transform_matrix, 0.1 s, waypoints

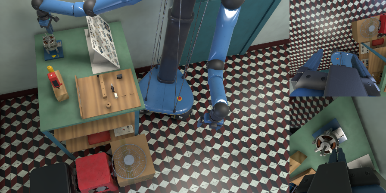R 102 -848 162, 0 0 -100, -100 -3 0, 8. L 594 231 130, 0 0 -100, 0 -100 0, 94. Base. Camera 1103 -108 1356, -46 -3 -89, -15 99 4
right matrix: 0.034 -0.999 0.003 0.102 -0.999 -0.034 0.003 -0.848 -0.003 -0.003 -1.000 0.162; gripper: 0.008
left matrix: 1.000 0.000 0.000 0.594 0.000 -1.000 0.000 0.231 0.000 0.000 -1.000 0.130; gripper: 0.094
base: 0.000 0.000 0.000

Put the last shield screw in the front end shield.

right matrix: 0.035 -0.999 0.005 0.102 -0.999 -0.035 -0.007 -0.849 0.007 -0.005 -1.000 0.142; gripper: 0.000
left matrix: 1.000 0.000 0.000 0.594 0.000 -1.000 0.000 0.231 0.000 0.000 -1.000 0.129
